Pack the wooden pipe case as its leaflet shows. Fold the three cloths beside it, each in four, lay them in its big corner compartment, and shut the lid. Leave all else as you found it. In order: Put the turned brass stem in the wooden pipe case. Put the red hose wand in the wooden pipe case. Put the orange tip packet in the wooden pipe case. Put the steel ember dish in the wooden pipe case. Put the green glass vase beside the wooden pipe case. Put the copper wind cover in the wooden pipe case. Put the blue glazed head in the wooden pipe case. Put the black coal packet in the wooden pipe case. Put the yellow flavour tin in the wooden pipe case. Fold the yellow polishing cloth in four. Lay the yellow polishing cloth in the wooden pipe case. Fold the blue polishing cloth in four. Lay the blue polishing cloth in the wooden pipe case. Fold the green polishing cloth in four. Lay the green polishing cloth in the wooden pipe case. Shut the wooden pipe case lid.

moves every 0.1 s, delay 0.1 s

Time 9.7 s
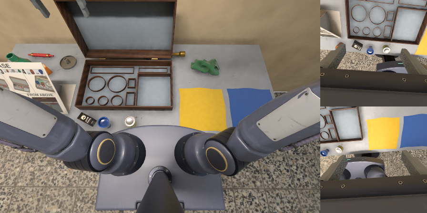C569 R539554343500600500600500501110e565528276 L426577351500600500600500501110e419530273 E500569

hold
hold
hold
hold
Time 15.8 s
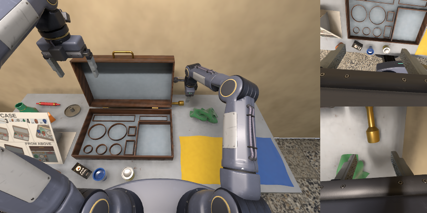C552 R539675405500599514500486599068e560585328 L426583345500600500600500501110e420536268 E500552

hold
R498506500500500500497
R495513501499499500500
R491522503498498500500
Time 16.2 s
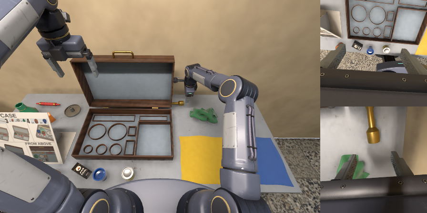C552 R538676405500599513500487599068e560585329 L426583346500600500600500501110e420536268 E500552

R489527505498498500500
R490531504499498500494
R492530503500499500493
R496526502500499500500
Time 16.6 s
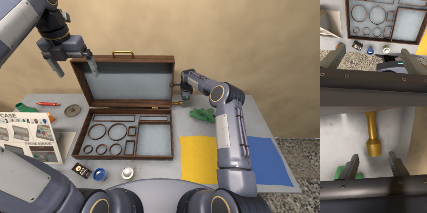C552 R534688407500599511497489599058e555595332 L426583345500600500600500501110e420536268 E500552

R499522502
R500516501
R500511500
R500506499
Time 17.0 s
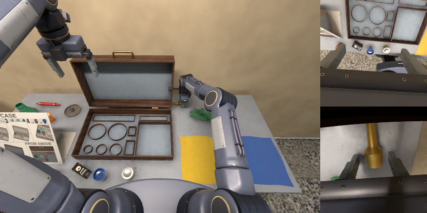C552 R533696408500599510497490599058e553604334 L426583345500600500600500501110e420536268 E500552

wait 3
R500499499500500500493
hold
R500499499
hold
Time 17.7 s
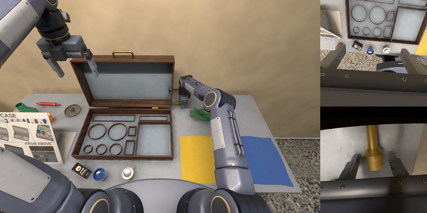C552 R533698408500599511497489599058e552605334 L426583345500600500600500501110e420536268 E500552

R501499499500500500493
hold
R501499499500500500493
hold
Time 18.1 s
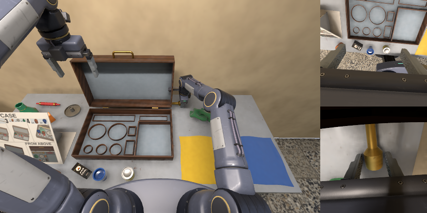C552 R533698409500599511497489599045e552605334 L426583345500600500600500501110e420536268 E500552

R500499499500500500493
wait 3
R500499499500500500493
R500499499500500500504
hold
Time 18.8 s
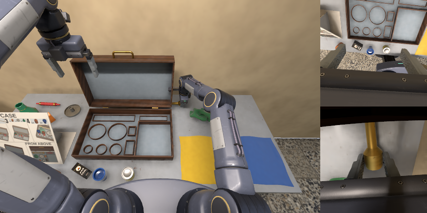C552 R533698409500599510496490599036e552606334 L426583345500600500600500501110e420536268 E500552

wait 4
R501499498
R504499499
R506499499
R508499499
R507499499
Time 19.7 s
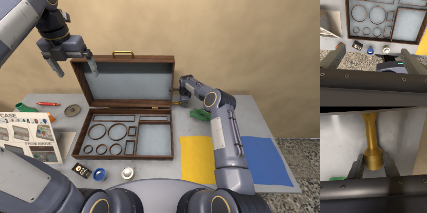C552 R534698409500599510496490599036e553605334 L426583345500600500600500501110e420536268 E500552

R507499499
R507499499
R507499500501500500504
R507499500
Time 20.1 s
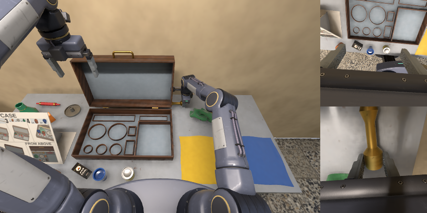C552 R537698409500599510496490599035e555605334 L426583345500600500600500501110e420536268 E500552

R507499499
R507499499
R506499499
R506499499
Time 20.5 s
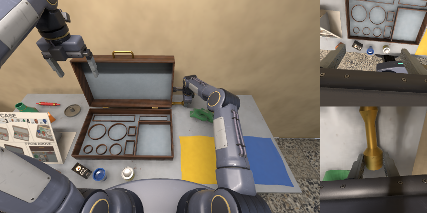C552 R539698409500599511496489599035e556605334 L426583345500600500600500501110e420536268 E500552

R506499499
R507499499
R507499499
R507499499
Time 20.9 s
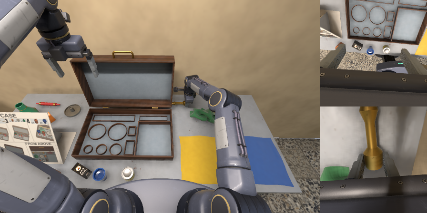C552 R542698409500599511496489599035e557605333 L426583345500600500600500501110e420536268 E500552

R506499499
R506499499
R506499499
R507499500
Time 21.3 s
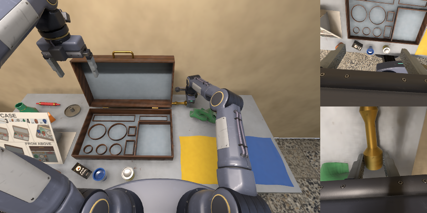C552 R544698409500599511496489599035e559605333 L426583345500600500600500501110e420536268 E500552

R506499500
R506499499
R506499499
R507499499
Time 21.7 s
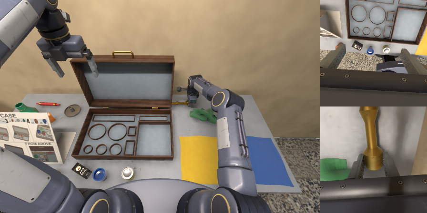C552 R547698409500599511496489599035e560605333 L426583345500600500600500501110e420536268 E500552

R507499499
R507499499
R506499499
R506499499
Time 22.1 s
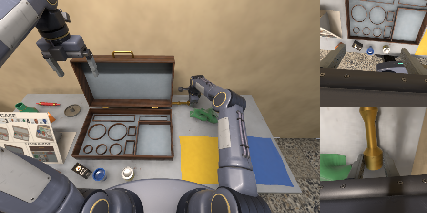C552 R550698409500599511496489599035e562605333 L426583345500600500600500501110e420536268 E500552

R506499499
R507499499
R507499499
R506499499
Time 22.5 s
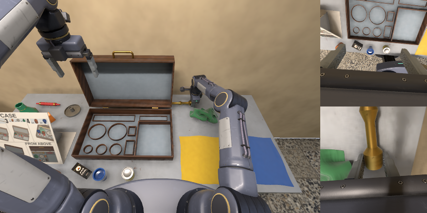C552 R552698409500599511496489599035e563605333 L426583345500600500600500501110e420536268 E500552

R506499499
R506499499
R507499499
R506499499
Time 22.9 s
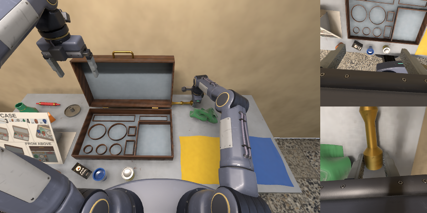C552 R554698409500599511496489599035e564605333 L426583345500600500600500501110e420536268 E500552

R507499500
R506499500
R506499499
R506499498
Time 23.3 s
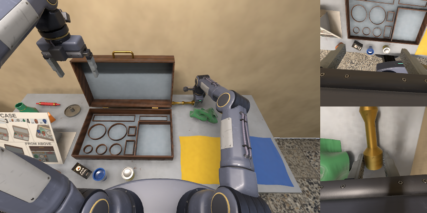C552 R557698410500599511496489599035e565606332 L426583345500600500600500501110e420536268 E500552

R507499499
R507499499
R506499499
R506499499
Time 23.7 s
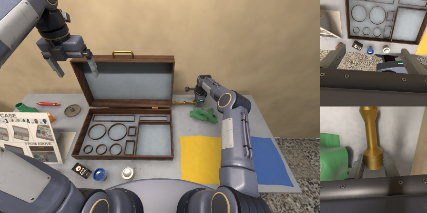C552 R559698410500599511496489599035e566606332 L426583345500600500600500501110e420536268 E500552

R506499499
R506499499
R507499499
R507499499
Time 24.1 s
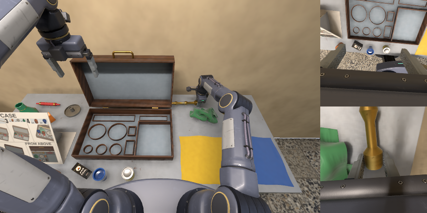C552 R562698410500599511496489599035e567607332 L426583345500600500600500501110e420536268 E500552

R506499499
R506499499
R506499499
R507499499
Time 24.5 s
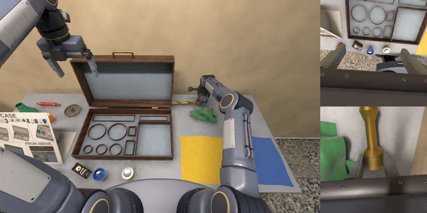C552 R564698410500599511496489599035e568607332 L426583345500600500600500501110e420536268 E500552

R507499499
R506499499
R506499499
R506499499
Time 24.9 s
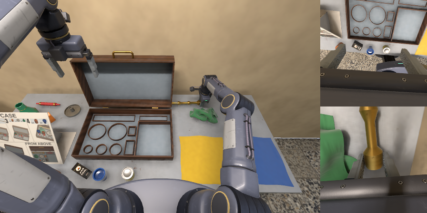C552 R567698410500599511496489599035e570608331 L426583345500600500600500501110e420536268 E500552

R506499499500501500500
R506499499
R506499499
R506499499
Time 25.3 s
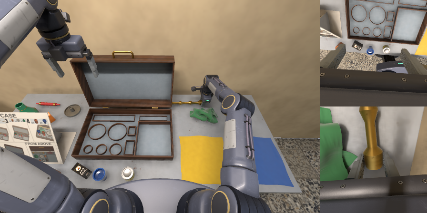C552 R569698410500599511497489599035e570609331 L426583345500600500600500501110e420536268 E500552

R506499499
R506499499
R506499499
R506499499
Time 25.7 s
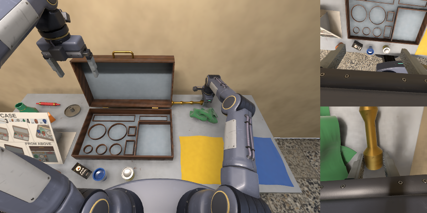C552 R572698410500599511497489599035e571610331 L426583345500600500600500501110e420536268 E500552

R506499499
R506499499
R506499499
R506499499
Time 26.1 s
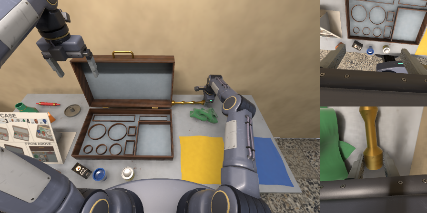C552 R575698411500599511497489599035e572611331 L426583345500600500600500501110e420536268 E500552

R506499499
R507499499
R506499499
R504499499
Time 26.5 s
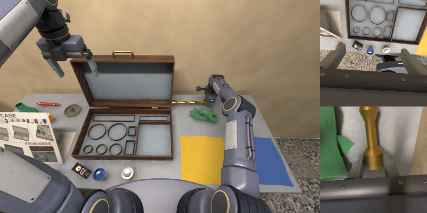C552 R577698411500599511497489599035e572612331 L426583345500600500600500501110e420536268 E500552

hold
hold
hold
R500499498501500500516
hold
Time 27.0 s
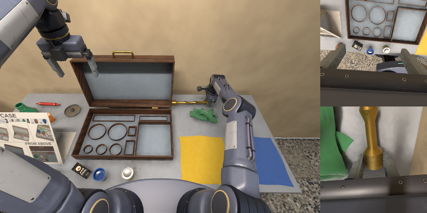C552 R578698411500599511497489599035e573612331 L426583345500600500600500501110e420536268 E500552

hold
hold
hold
hold
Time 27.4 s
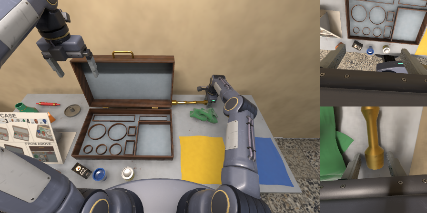C552 R578698411500599511497489599051e573611331 L426583345500600500600500501110e420536268 E500552

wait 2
R498493499
R496486498499500500500
R489479497
R481479496499499500496
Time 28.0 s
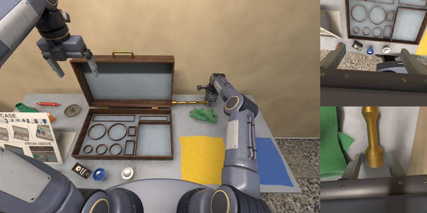C552 R577694410500599511497490599051e573609330 L426583345500600500600500501110e420536268 E500552

R470484497
R463492498500500500495
R463497498
R467498498
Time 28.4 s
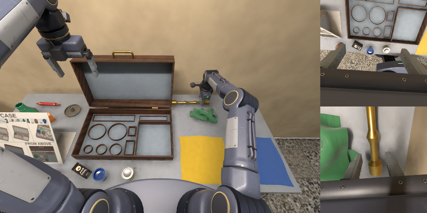C552 R564689410500599510497490599046e570602331 L426583345500600500600500501110e420536268 E500552

R473498498
R477498498e492501502
R482499498
R488500498500500500497
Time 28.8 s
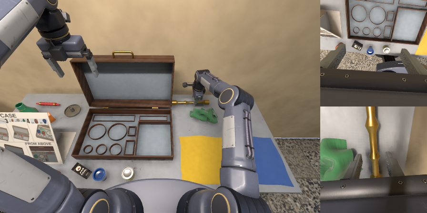C552 R553688409500599510497490599046e565599331 L426583345500600500600500501110e420536268 E500552

R494499499
R498499499500500500497
R500499499500500500497
R500499499
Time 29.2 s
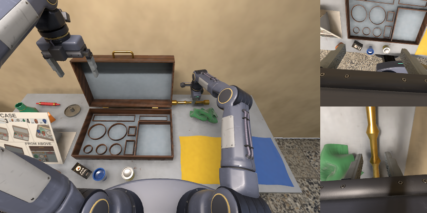C552 R551689409500599510497490599043e563599332 L426583345500600500600500501110e420536268 E500552

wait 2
R499505500
R497512500500500500496
R496516501
R496516501
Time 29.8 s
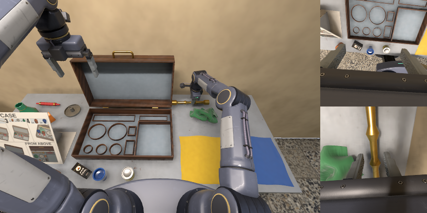C552 R550691410500600510497490599039e563602332 L426583345500600500600500501110e420536268 E500552

R497514501501501500500
R498510500
R499505500
hold
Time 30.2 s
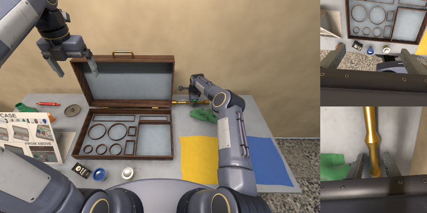C552 R549697410500599511498489599039e561607333 L426583345500600500600500501110e420536268 E500552

R500499499
hold
R501498499500500500461
hold
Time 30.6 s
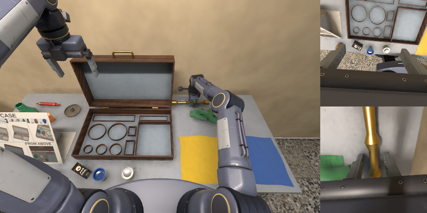C552 R549698410500599511497489599039e561607333 L426583345500600500600500501110e420536268 E500552

R500499499
hold
hold
hold
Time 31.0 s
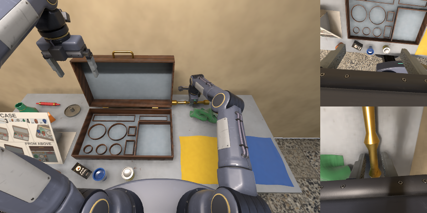C552 R549697410500599510497490599018e560607333 L426583345500600500600500501110e420536268 E500552

hold
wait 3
R502493498
R504485497
R507475494
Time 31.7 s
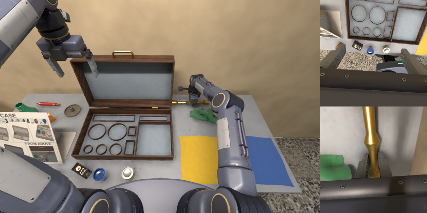C552 R549697410500599510497490599018e561607333 L426583345500600500600500501110e420536268 E500552

R507469488499500501500
R507468478498501501500
R505470470497501500500
R504474463496501500500
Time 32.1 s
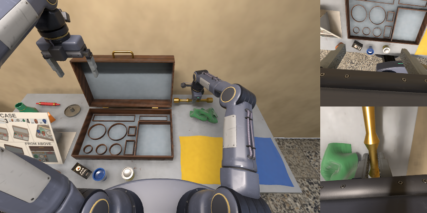C552 R552685404500600509498491600018e567590328 L426583345500600500600500501110e420536268 E500552

R502477460496501500500
R499482458496501500500
R496486457496501500500
R491490457
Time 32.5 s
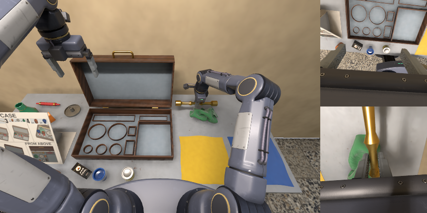C552 R552677388500600504500496600018e572575321 L426583345500600500600500501110e420536268 E500552

R487493458498500500500
R477496465498500500500
R469498473498500500500
R462499485
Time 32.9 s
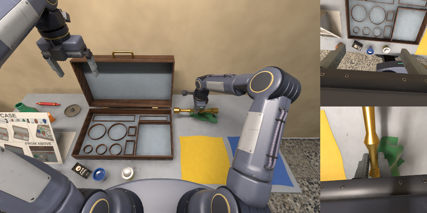C552 R547675374500600501500499600018e571568317 L426583346500600500600500501110e420536268 E500552

R459499494
R461500499
R465500501
R473499501
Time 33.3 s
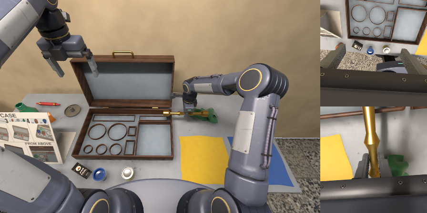C552 R531675370500600500500500600018e563567318 L426583346500600500600500501110e420536268 E500552

R477499500
R482499500
R488499500
hold
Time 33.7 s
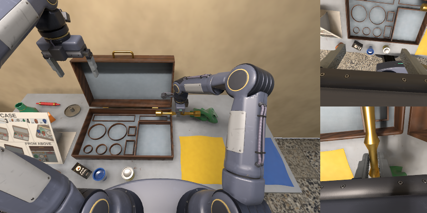C552 R521676371500600500500500600018e556568321 L426583346500600500600500501110e420536268 E500552

R499499499
hold
hold
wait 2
B500505500
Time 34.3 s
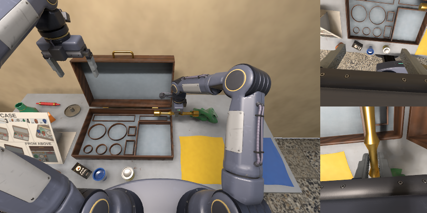C552 R520676371500600500500500600018e556568321 L426583346500600500600500501110e420536268 E500552

B500514500
B500525499
B500536499
B500546499
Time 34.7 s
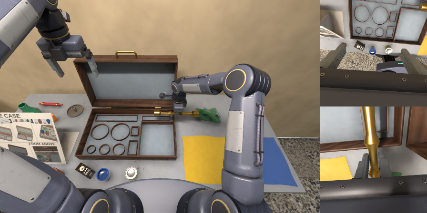C552 R520676371500600500500500600018e557568321 L426582346500600500600500501110e421536268 E500552

B500553499
R499498499 B500559499
B500565499
B500569499
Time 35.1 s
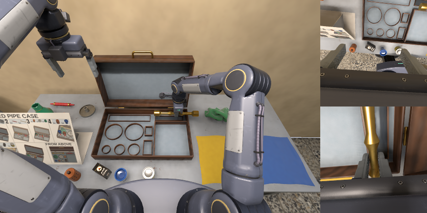C552 R520676371500600500500500600018e559568321 L426583346500600500600500501110e423536268 E500552

B500573499
B500571499
B500572499
B500567499
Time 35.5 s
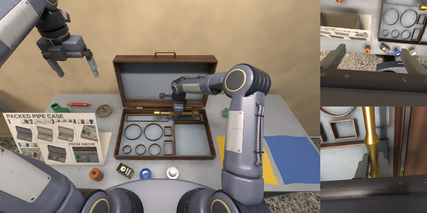C552 R520676371500600500500500600018e556568321 L426583346500600500600500501110e421536268 E500552

B500563499
B500559499
B500551499
B500542499
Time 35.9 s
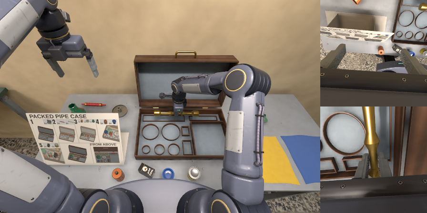C552 R520676371500600500500500600018e559568321 L426583346500600500600500501110e424536268 E500552

B500533499
B500523500
B500512500
hold
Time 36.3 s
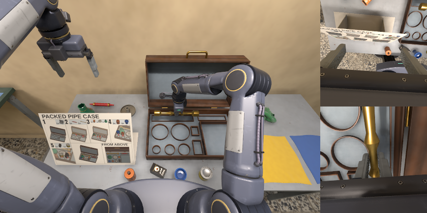C552 R521676371500600500500500600018e558568321 L426583346500600500600500501110e422536268 E500552

hold
hold
hold
R499499500
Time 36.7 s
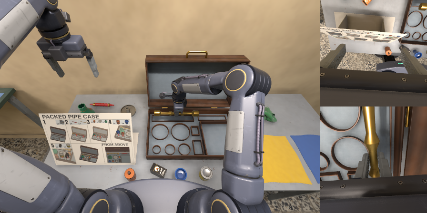C552 R520676371500600500500500600018e556568321 L426583346500600500600500501110e420536268 E500552

R498504504
R496510509500499500500
R494518513
R493525513500499500500 L501499499
